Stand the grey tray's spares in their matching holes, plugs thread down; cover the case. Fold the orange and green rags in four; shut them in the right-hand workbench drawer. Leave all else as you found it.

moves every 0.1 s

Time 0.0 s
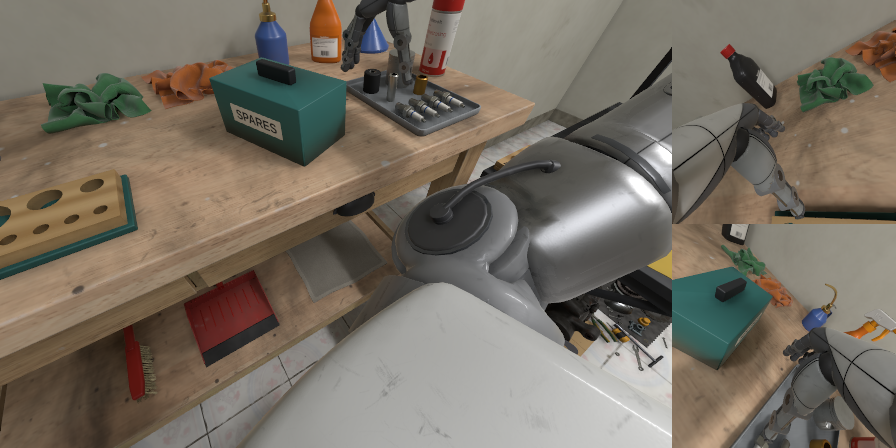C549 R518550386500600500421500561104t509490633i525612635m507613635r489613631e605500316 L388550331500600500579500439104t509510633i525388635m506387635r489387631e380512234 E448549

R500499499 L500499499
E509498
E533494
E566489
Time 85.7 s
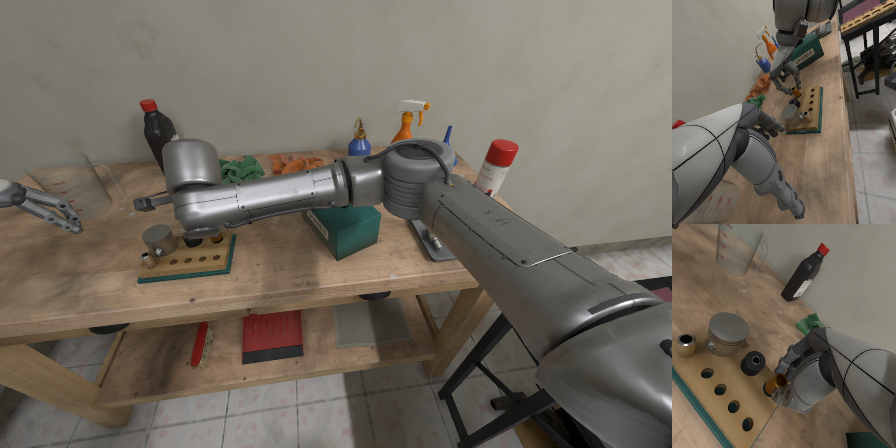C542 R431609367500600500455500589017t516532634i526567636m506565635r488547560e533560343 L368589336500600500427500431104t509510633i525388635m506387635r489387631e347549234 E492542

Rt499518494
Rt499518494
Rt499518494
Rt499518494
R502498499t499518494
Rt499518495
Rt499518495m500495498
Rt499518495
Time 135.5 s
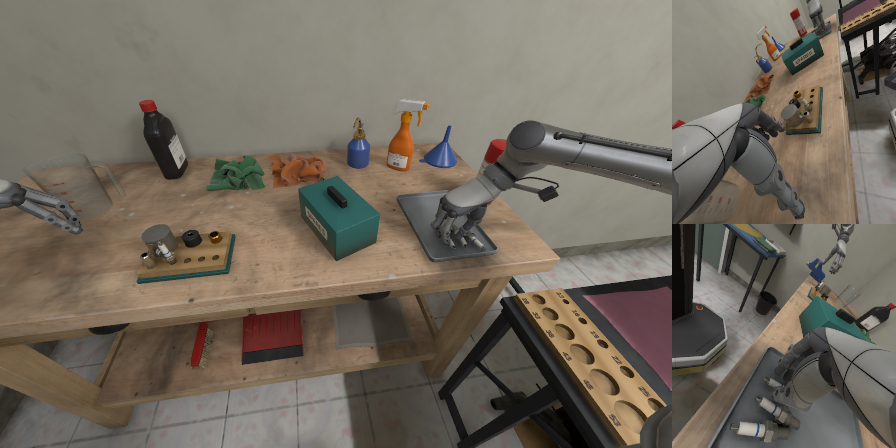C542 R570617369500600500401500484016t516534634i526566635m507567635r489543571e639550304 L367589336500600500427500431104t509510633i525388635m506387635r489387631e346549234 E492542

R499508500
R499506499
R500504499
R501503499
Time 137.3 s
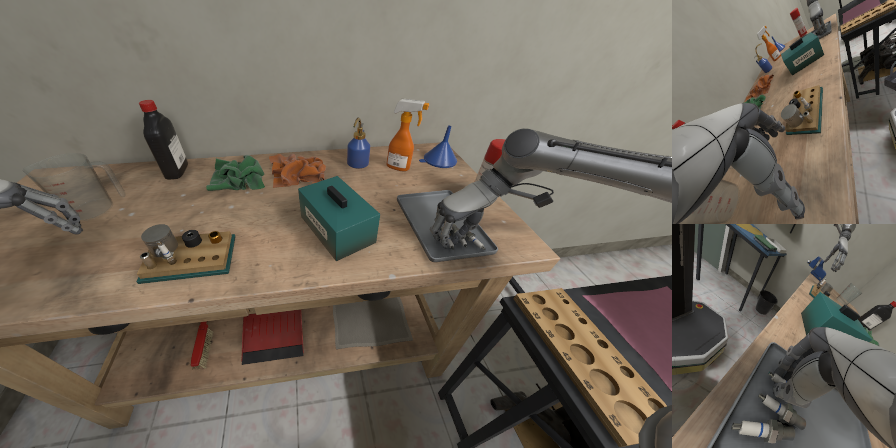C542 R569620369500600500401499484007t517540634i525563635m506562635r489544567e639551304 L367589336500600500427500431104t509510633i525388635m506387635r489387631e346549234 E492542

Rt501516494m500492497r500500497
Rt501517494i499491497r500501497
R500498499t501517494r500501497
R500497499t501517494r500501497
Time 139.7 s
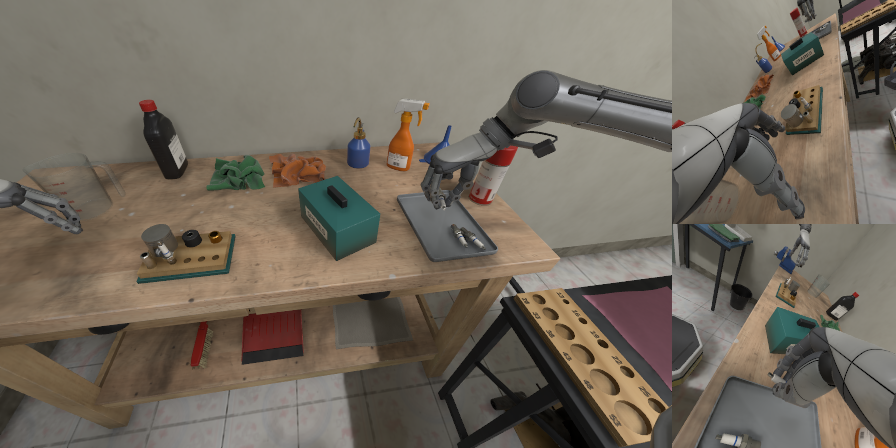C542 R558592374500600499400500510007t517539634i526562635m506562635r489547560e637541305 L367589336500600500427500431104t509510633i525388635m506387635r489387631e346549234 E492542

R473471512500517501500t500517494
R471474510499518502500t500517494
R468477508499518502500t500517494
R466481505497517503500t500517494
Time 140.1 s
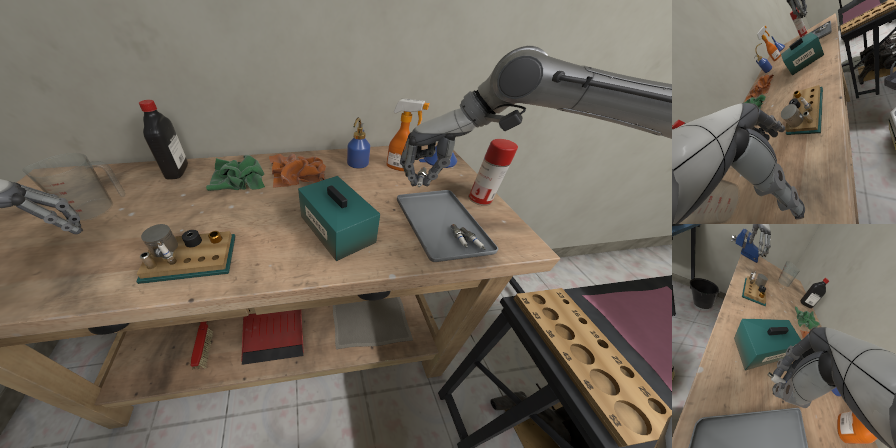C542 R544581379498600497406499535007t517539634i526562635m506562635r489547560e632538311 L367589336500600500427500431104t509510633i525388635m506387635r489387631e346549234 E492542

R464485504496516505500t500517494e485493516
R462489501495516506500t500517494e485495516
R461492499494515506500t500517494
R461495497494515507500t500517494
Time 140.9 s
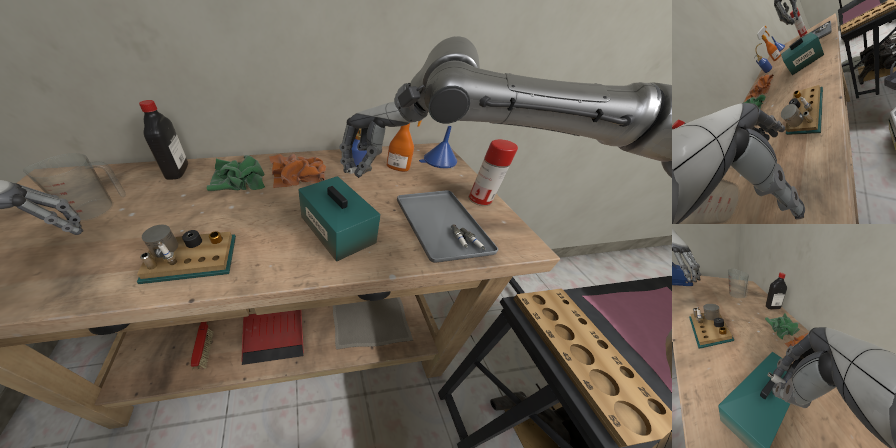C542 R509576378475595483432495573007t517539634i526562635m506562635r489547560e618538325 L367589336500600500427500431104t509510633i525388635m506387635r489387631e346549234 E492542

R461496497493515507500t500517494
R460495496494514508500t500517494
R460497495494514509500t500517494
R462498494494514510500t500517494
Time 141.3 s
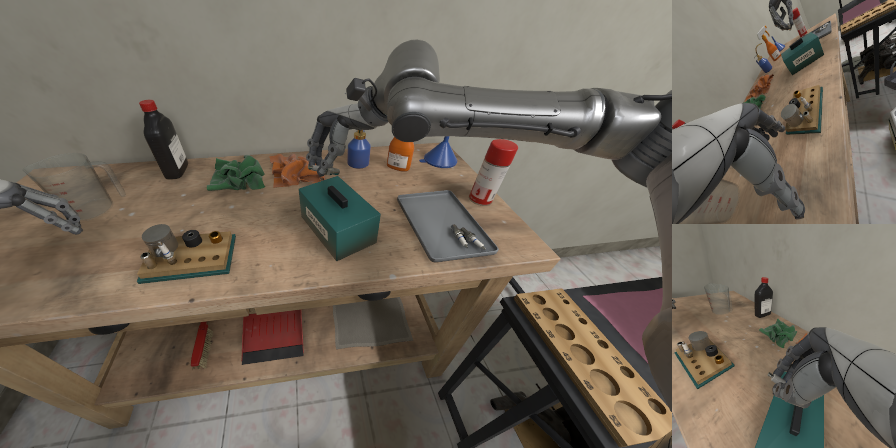C542 R490574376461590480450497586007t517539634i526562635m506562635r489547560e608539332 L367589336500600500427500431104t509510633i525388635m506387635r489387631e347549234 E492542

R463499492495514511500t500517494
R465501490496513512500t500517494
R467503489497512513500t500517494
R469504487498511514500t500517494
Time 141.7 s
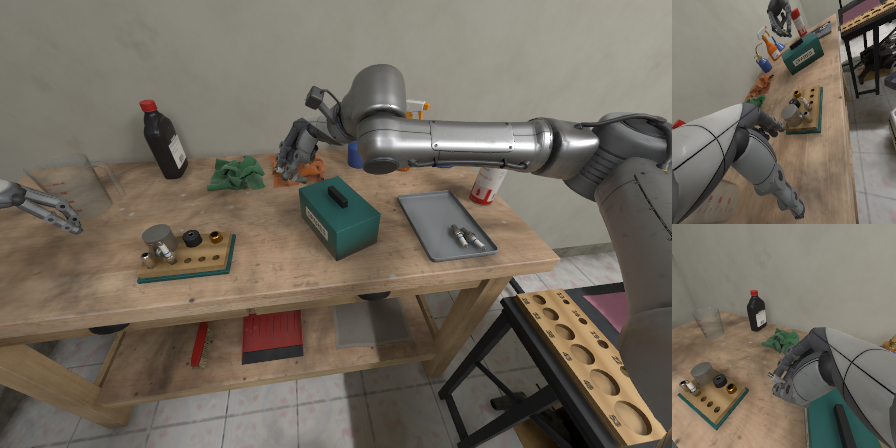C542 R474575372442580484468495594007t517539634i526562635m506562635r489547560e600549338 L367589336500600500427500431104t509510633i525388635m506387635r489387631e347549234 E492542

R470505486499510515500t500517494
R471506485499509516500t500517494e479546506
R471507484499509516500t500517494e475548504
R471507484500510516500t499517494e470551502
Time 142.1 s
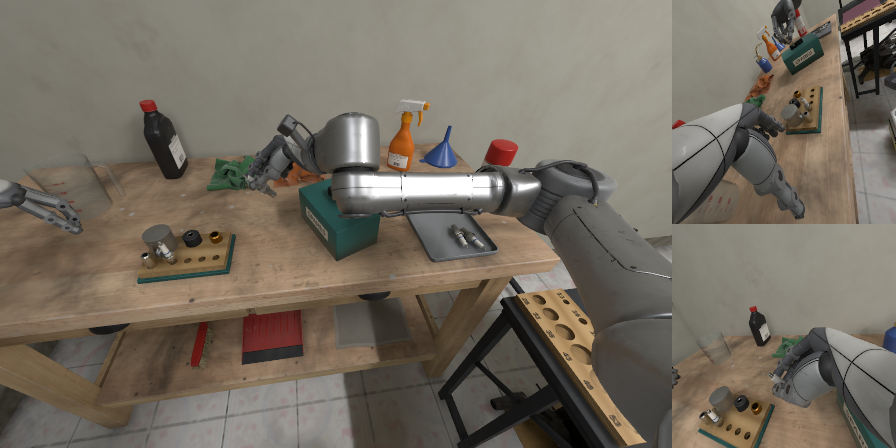C542 R460577366424565493483491598007t517539634i526562635m506562635r489547560e590567341 L367589336500600500427500431104t509510633i525388635m506387635r489387631e347549234 E492542

R471506484500510516500t499517494e467554498
R471507484500509515500t499517494
R471507484500509515500t499517494
R471508484500509516500t499517494m500493497
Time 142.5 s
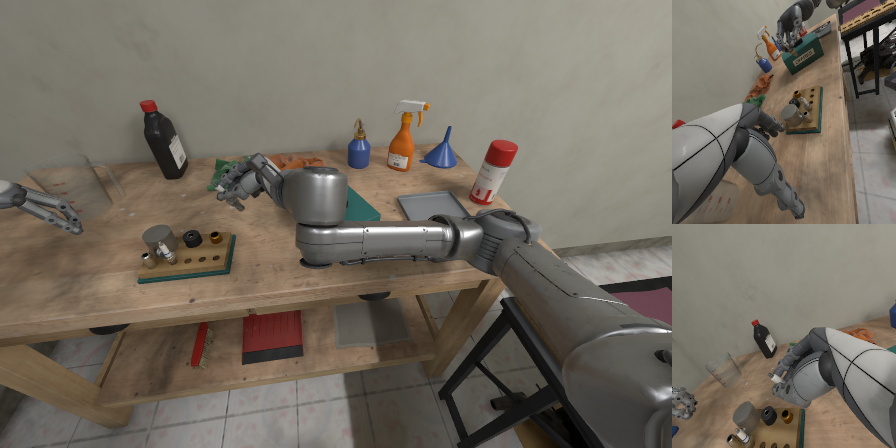C542 R446579360411546504499490599007t517539634i526562635m506562635r489547560e575590338 L368590336500600500427500431104t509510633i525388635m506387635r489387631e347549234 E492542

R471508485500510516500t499517494e457549482
R471509485500510515500t499517494e457544479
R470510484500509515500t499517494e456542475
R471514485500509516500t499517494e458541469
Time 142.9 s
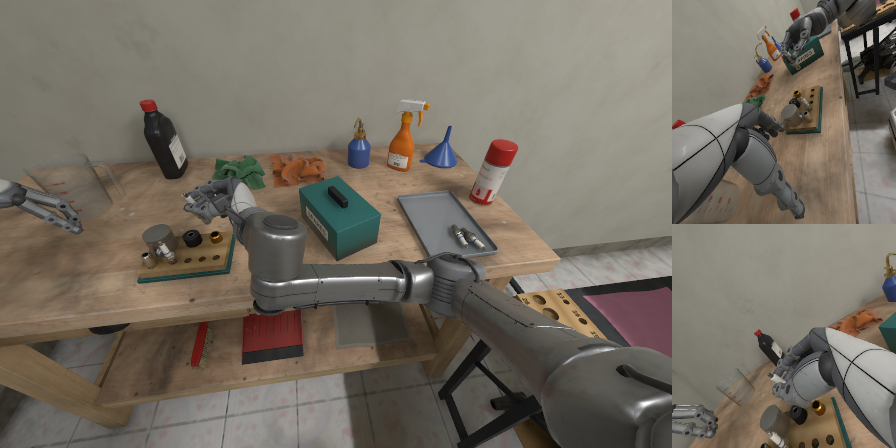C542 R433582355405525517515492598007t517539634i526562635m507562635r489547560e557609329 L368589336500600500427500431104t509510633i525388635m506387635r489387631e347549234 E492542

R471520486500510516500t499517494e461540465
R476525487500508513500t499517494e468534465
R483529491500506510500t499517494e480526471
R490528495500504507500t499517494
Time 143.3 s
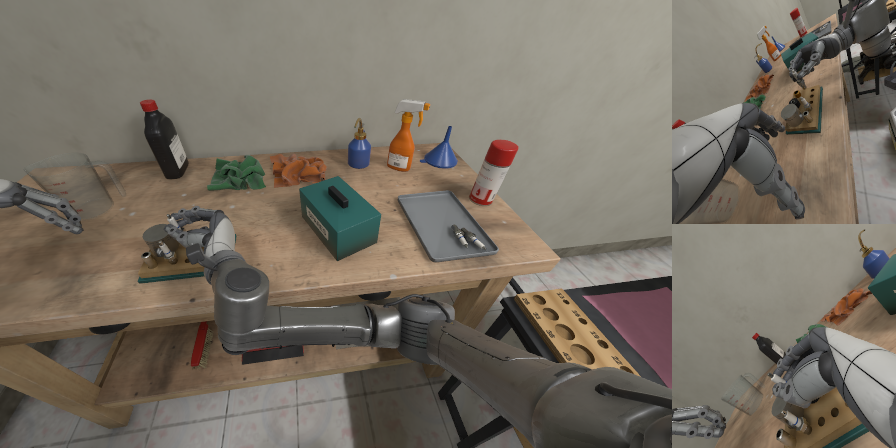C542 R423594351404508528528496596007t517539634i526562635m507562635r489547560e544624315 L368589336500600500427500431104t509510633i525388635m506387635r489387631e347549235 E492542

R494524498500502505500t499517494
R496519498500501503500t499517494
R497514498500501502500t499517494
R499508499500501501500t499517494e497502497
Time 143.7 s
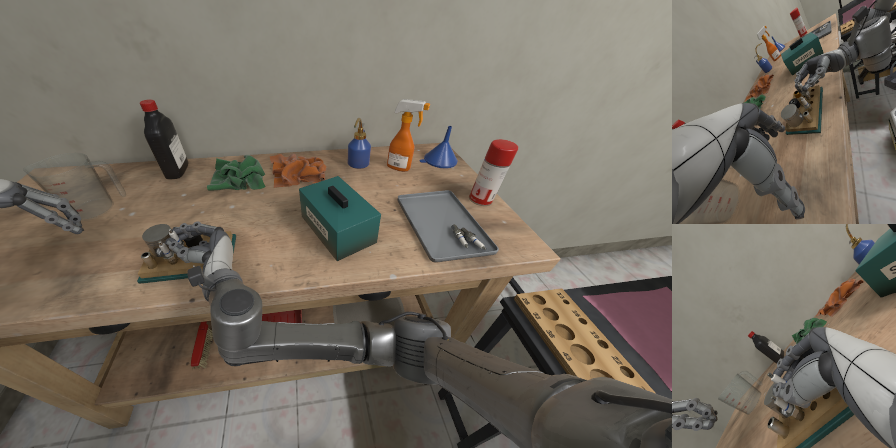C542 R421601351405504530530498595007t517539634i526562635m507562635r489547560e542629309 L368589336500600500427500431104t509510633i525388635m506387635r489387631e347549235 E492542

R501503500t499517494e499499501
Rt499517494e499499501
Rt499517494
R501498499t499517494
Rt499517494
Rt499517494
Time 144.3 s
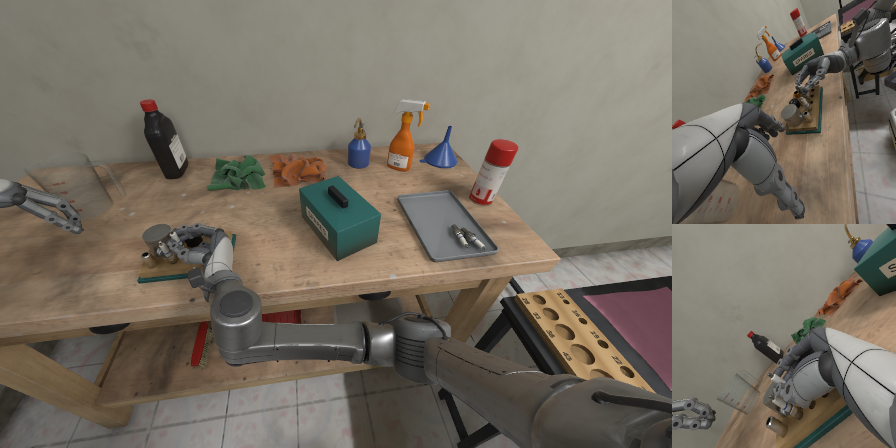C542 R421602351405504530530498595007t517539634i526562635m507562635r489547560e542629309 L368589336500600500427500431104t509510633i525388635m506387635r489387631e347549235 E492542

R502498499t499517494
Rt499517494
Rt499517494
Rt499517494
Rt499517494
R501499500500500501500t499517494
R501501499501500502500t499517494
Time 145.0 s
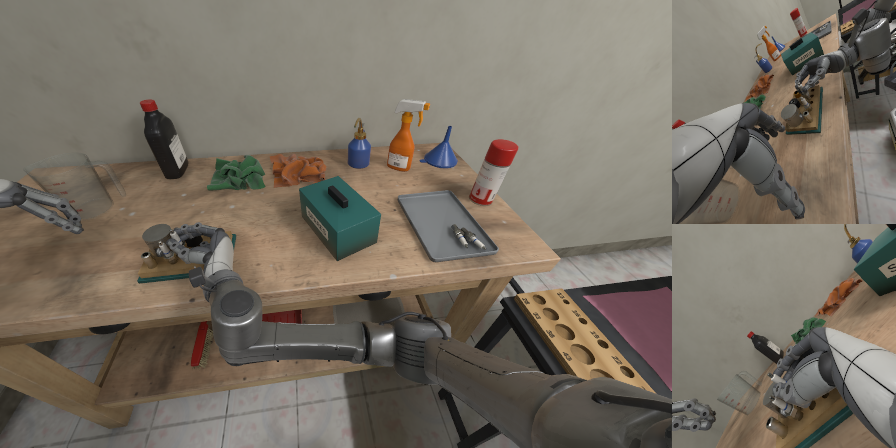C542 R421602351405503530530498595007t517539634i526562635m507562635r489547560e542629309 L368589336500600500427500431104t509510633i525388635m506387635r489387631e347549235 E492542

R501504499501500503500t499517494
R501506499501500503500t499517494
R502505499t499517494
R502503499t499517494
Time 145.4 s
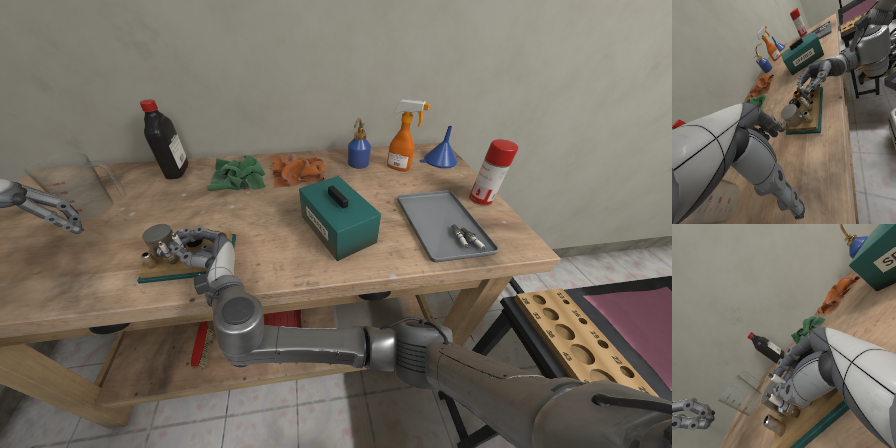C542 R421604351405500530530498595007t517539634i526562635m507562635r489547560e543631307 L368589336500600500427500431104t509510633i525388635m506387635r489387631e347549235 E492542

R501502499t499517494
R501502499t499517494
R501502499t499517494e499498502
R501502499t499517494
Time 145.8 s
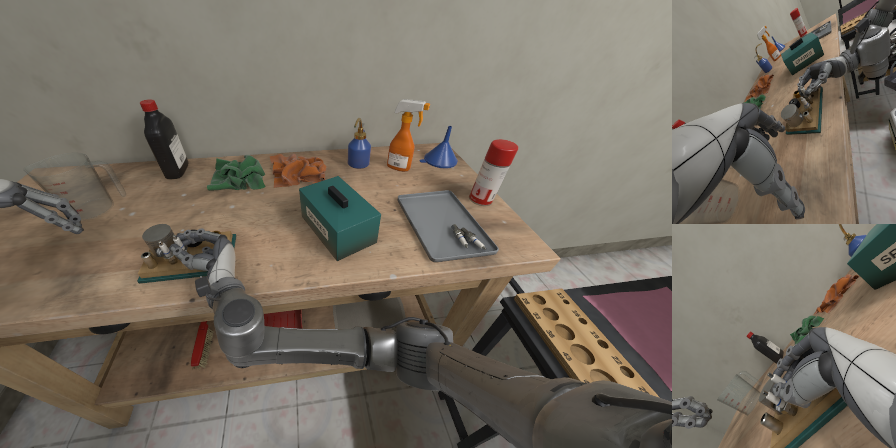C542 R421605351405500530530497595007t517539634i526562635m507562635r489547560e543631307 L368589336500600500427500431104t509510633i525388635m506387635r489387631e347549235 E492542

R501502499t499517494
R501504499t499517494
R501505499t499517494
R501505499t499517494
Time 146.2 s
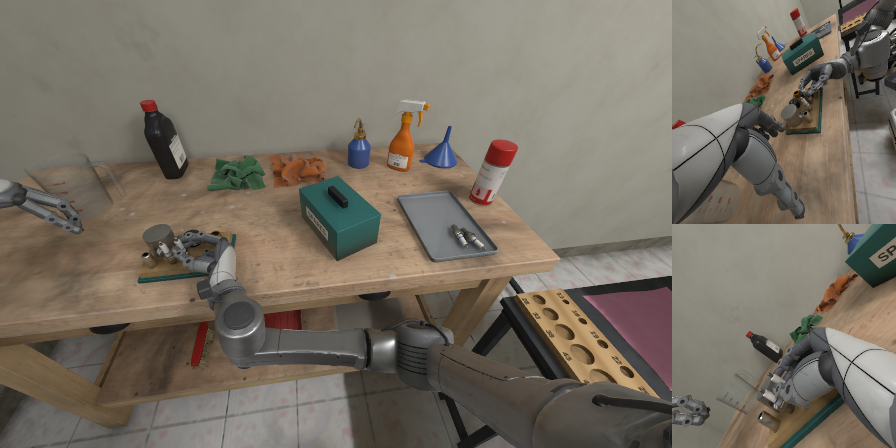C542 R421607351405499530530497595007t517539634i526562635m507562635r489547560e543632307 L368589337500600500427500431104t509510633i525388635m506387635r489387631e347549235 E492542

R501505500t499517494
R501504500t499517494
Rt499517494
Rt499517494
Rt499517494
Rt499513496i498494498m499494498
Rt500504499i499498499m500498499
R501499499t500499500i500501500m500501500
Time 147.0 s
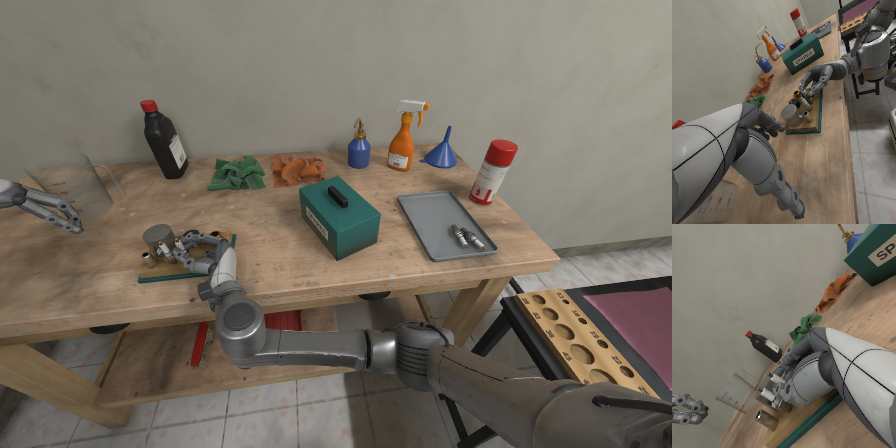C542 R421608351405499530530497595007t517539634i526562635m507562635r489547560e543632306 L368589337500600500427500431104t509510633i525388635m506387635r489387631e347549235 E492542

hold
R501498499t500499500i500501500m500501500
Ri500501500
Rt500497500i500503500m500503500
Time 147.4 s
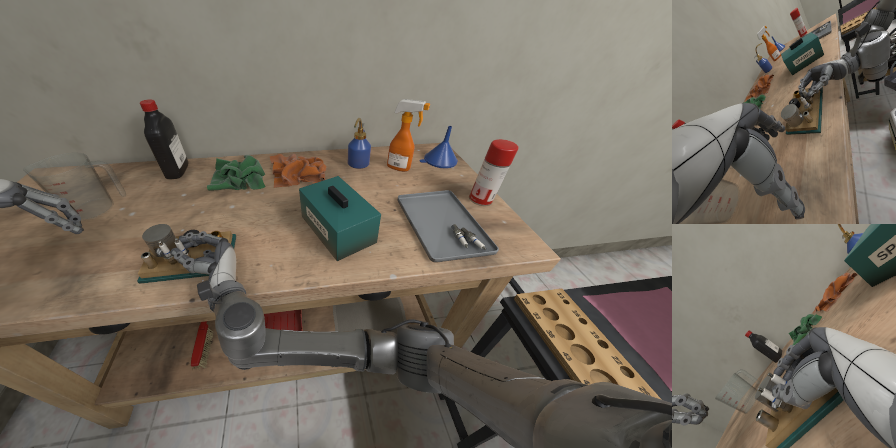C542 R421608351405500530530498595011t516537635i526564636m507564636r489547560e543632306 L368589337500600500427500431104t509510633i525388635m506387635r489387631e347549235 E492542

Rt499494500i500505500m500505500r500499503
Rt499495500r500499506
Rt500498500
Rr500499506
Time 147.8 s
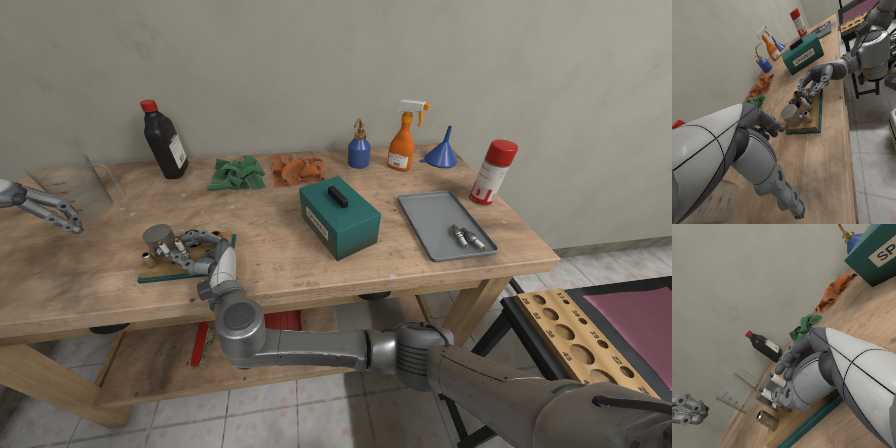C542 R421608351405500530530498595021t515532635i526569636m507569636r489546565e543632306 L368589336500600500427500431104t509510633i525388635m506387635r489387631e347549235 E492542

Rr500498505
Rr500498504
Rr500499503
hold
hold
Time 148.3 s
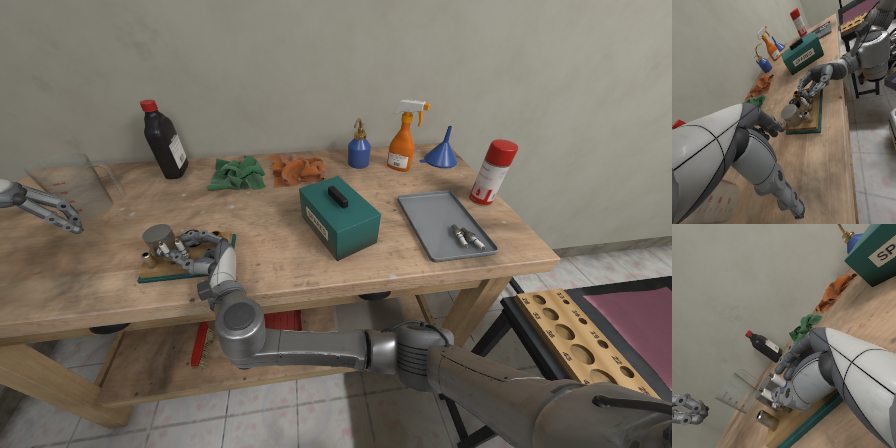C542 R421608351405500530530498595020t516533634i526569636m507569636r489544571e543632306 L368589336500600500427500431104t509510633i525388635m506387635r489387631e347549235 E492542

R507495498
R512489496
R516480496500499499500
R518472497500498496500e513491514
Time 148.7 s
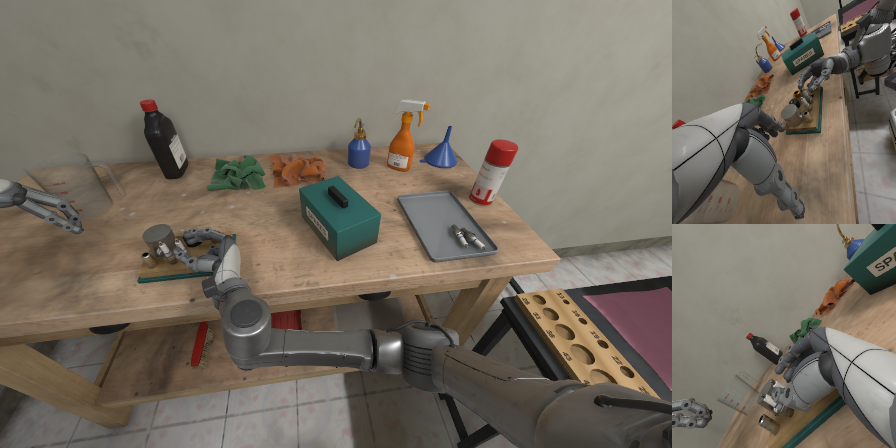C542 R425603350404501530530497595020t516533634i526569636m507569636r489544571e546632307 L368589336500600500427501431104t509510633i525388635m506387635r489387631e347549235 E492542

R521464501500496492500e517481526
R523459504501493489500e521472535
R525463507501491487500e527465539
R527471511501491485500e532460538
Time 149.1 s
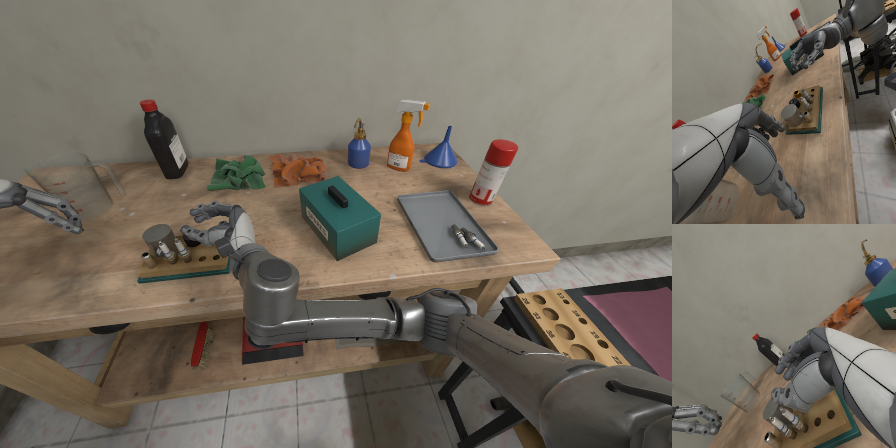C542 R435589351403515521520493598020t516533634i526569636m507569636r489544571e556621320 L368589337500600500427501431104t509510633i525388635m506387635r489387631e347549235 E492542

R528480513501491484500e536457534
R528486513500491485500e539454530
R529489515500491485500
R529491515501491484500t500502500i500498500m500498500
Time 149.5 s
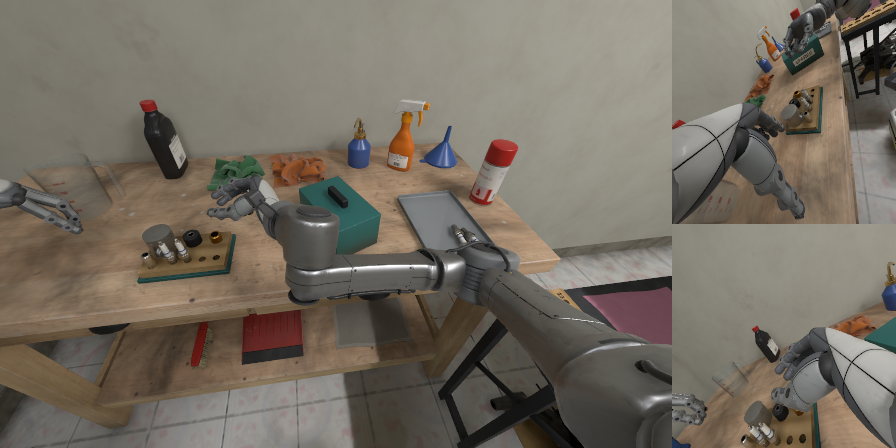C542 R446583357407537508504489599020t516533634i526569636m507569636r489544571e573602333 L368589336500600500427501431104t509510633i525388635m506387635r489387631e347549234 E492542

R528492515501491484500t500504499i499498499m499498499r500500499
R528492515500491484500t501509498i499496499m499496499r500500498e536445513
R528491515500491485500t500501500i500499500m500499500r500499500e534440510
R528492516500491485500t500503499i500498500m500498499r500500499e530439506
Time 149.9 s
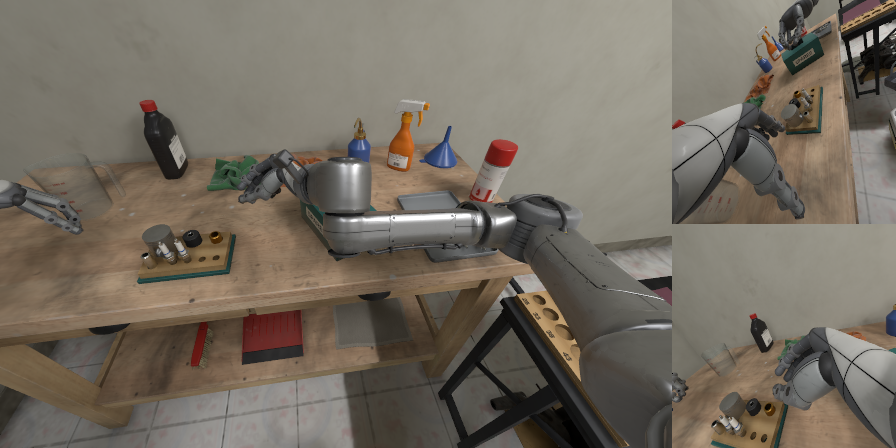C542 R457581363417555498490489599012t517538633i525566635m506566635r489544570e589579339 L368589336500600500427501431104t509510633i525388635m506387635r489387631e347549234 E492542

R528492516500491484500t499496501i500500501m500501501r500500501e525442502
R528492515500491484500e520444499
R528493514501491484500i500501500m500501501
R529493514501491485500
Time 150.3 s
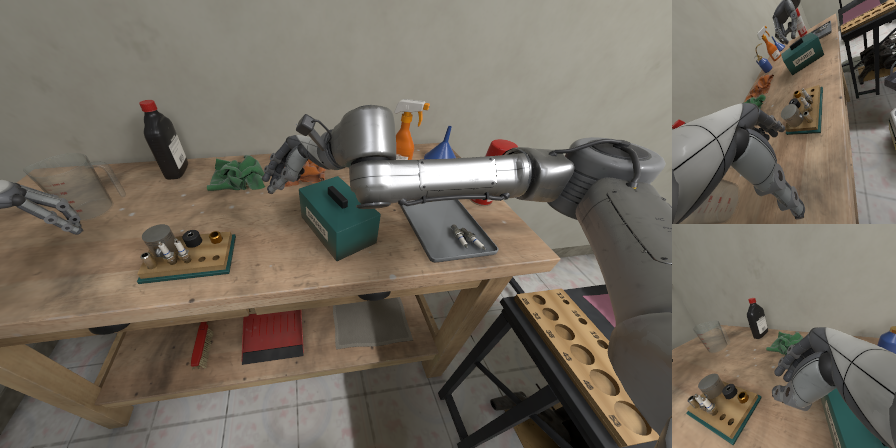C542 R471579370435575487472493596015t516535634i525566636m506567636r489544571e599555338 L367589336500600500427500431104t509510633i525388635m506387635r489387631e347549234 E492542

R531493513501490485500
R533495511502489486500
R534497508504487488500
R536499506505487489500
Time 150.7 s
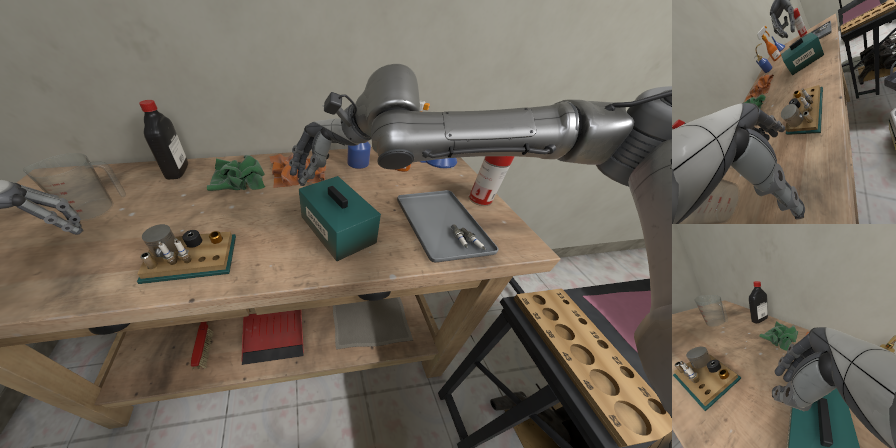C542 R485578375454587480456497590015t516535634i525566635m507567636r489544571e605539334 L367589336500600500427501431104t509510633i525388635m506387635r489387631e347549234 E492542

R538501503506486490500
R539502501507485492500e518486485
R540503501508485493500
R540503500508485493500
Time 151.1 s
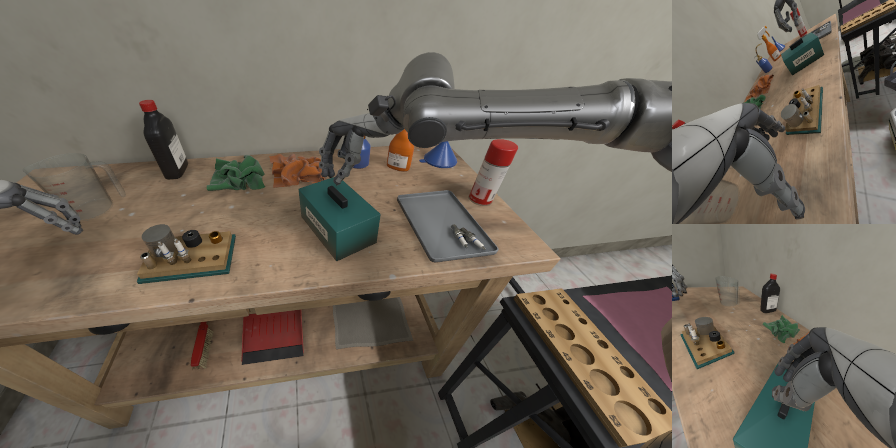C542 R502579377469593482437494577015t516535634i525566635m507567636r489544571e614533327 L367589336500600500427501431104t509510633i525388635m506387635r489387631e347549234 E492542

R540504500507485493500
R540504500507485493500
R539504500507484493500
R539504499507484493500
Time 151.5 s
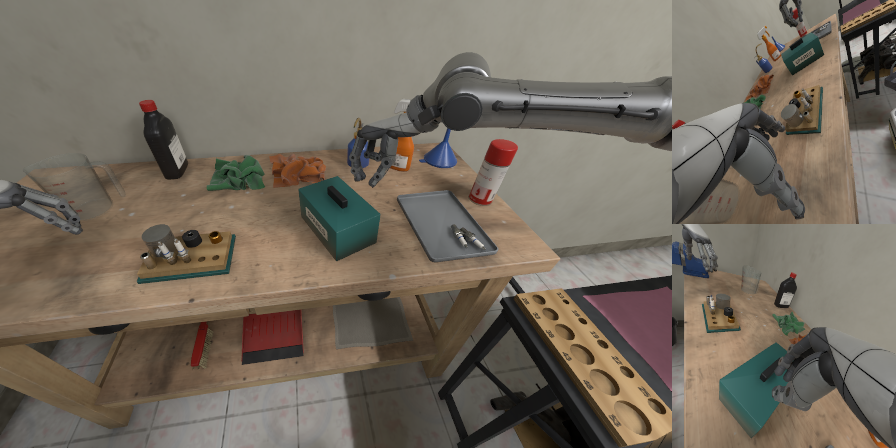C542 R519581377482598487421494560015t516535634i525566635m507567636r489544571e623532320 L367589336500600500427501431104t509510633i525388635m506387635r489387631e346549234 E492542

R539503499507485493500
R540504499507485493500
R540504499506484494500e511500488
R540506498505484494500e511499487
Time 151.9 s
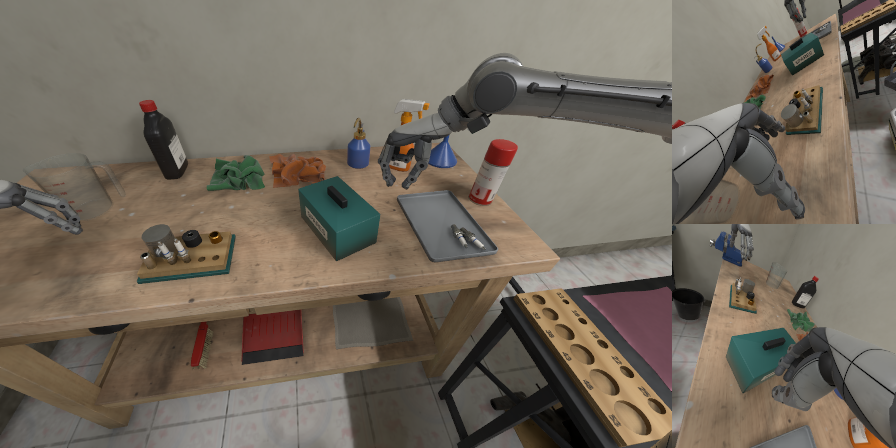C542 R537583378494600494408496540015t516535634i525566635m507567636r489544571e629533313 L367589336500600500427501431104t509510633i525388635m506387635r489387631e346549234 E492542

R539508496505483495500
R538510495504483497500
R538512494502483498500
R537513493501482498500
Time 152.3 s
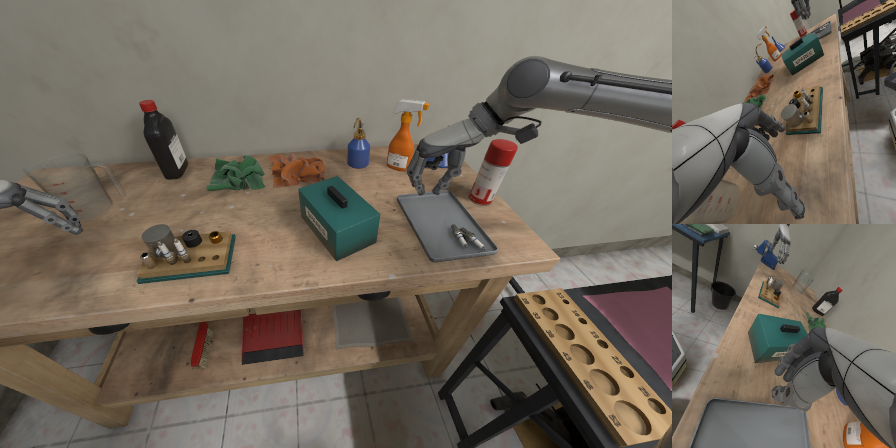C542 R553588376499600500401499516015t516535634i525566635m507567636r489544571e634534307 L367589336500600500427501431104t509510633i525388635m506387635r489387631e346549234 E492542

R536515492500482499500
R535515491500482500500
R534515491500482500500
R535516491500482499500
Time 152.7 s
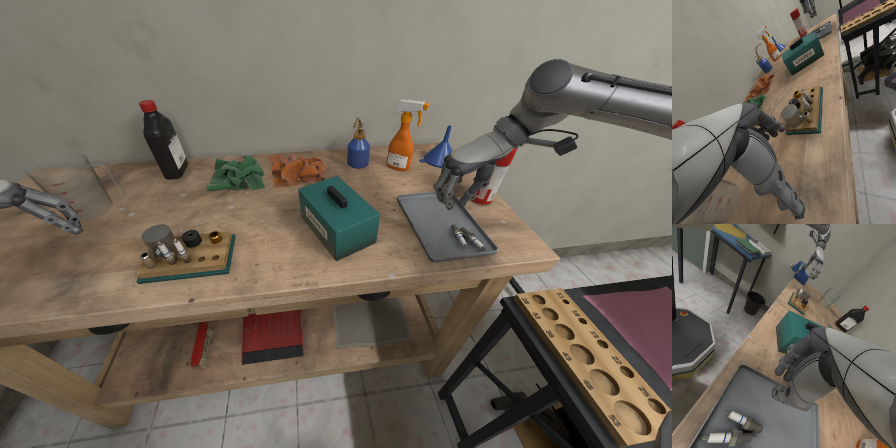C542 R568594373499600501401499488015t516535634i525566635m507567636r489544571e637538304 L367589336500600500427501431104t509510633i525388635m506387635r489387631e346549234 E492542

R535517491500482499500e501505500
R534518491499482499500
R530521492499485499500
R524525493500488499500
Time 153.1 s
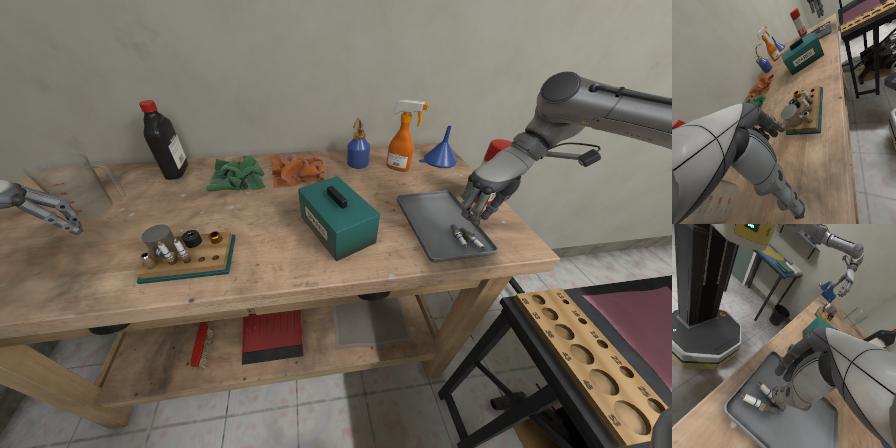C542 R581601370499600500406499466015t516535634i525566635m507567636r489544571e638541303 L367589336500600500427500431104t509510633i525388635m506387635r489387631e346549234 E492542

R514526496500492499500
R506524498
R501519499
R500513499
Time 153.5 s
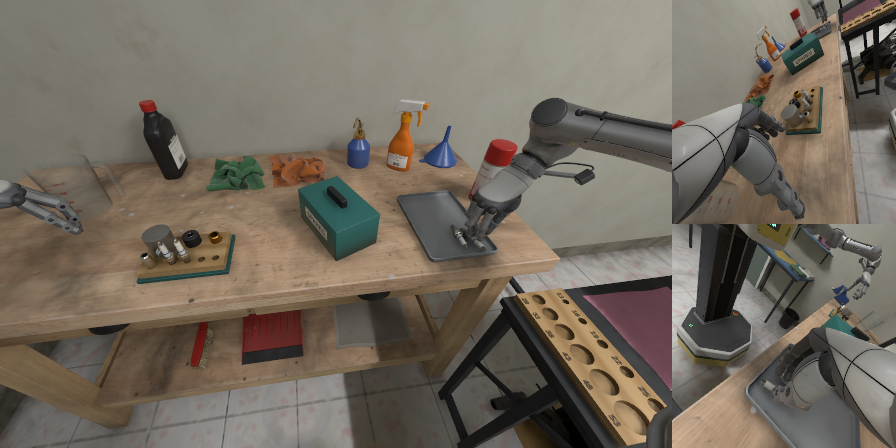C542 R586613368499600500410499457015t516535634i525566635m507567636r489544571e638545304 L367589336500600500427500431104t509510633i525388635m506387635r489387631e346549234 E492542

R500507499
hold
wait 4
R500499499
hold
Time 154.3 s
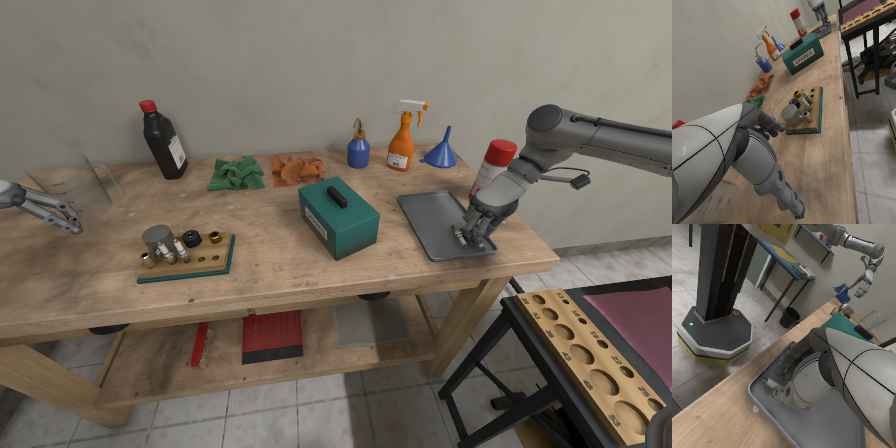C542 R586615369500600500410500457015t516535634i525566635m507567636r489544571e638546304 L367589336500600500427500431104t509510633i525388635m506387635r489387631e346549234 E492542

hold
R500501499
R500504499
R500507498
R499508498
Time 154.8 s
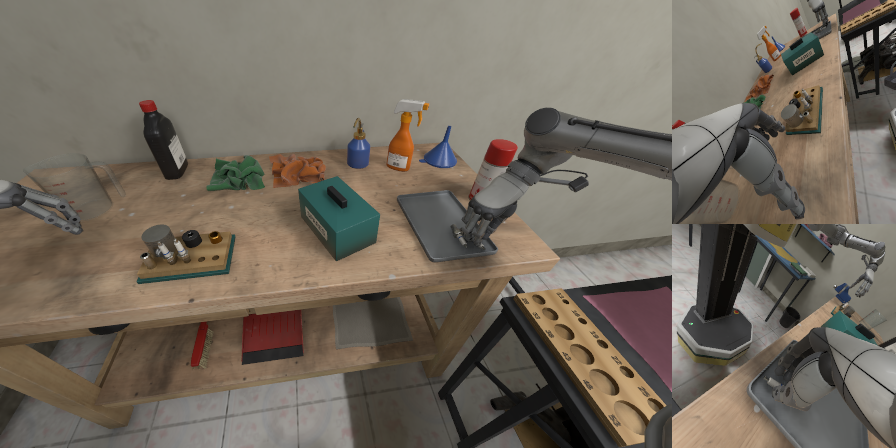C542 R586617368500600500409500457015t516535634i525566635m507567636r489544571e638547304 L367589336500600500427500431104t509510633i525388635m506387635r489387631e346549234 E492542

R499507499
R500506499
R500504499
R500503499
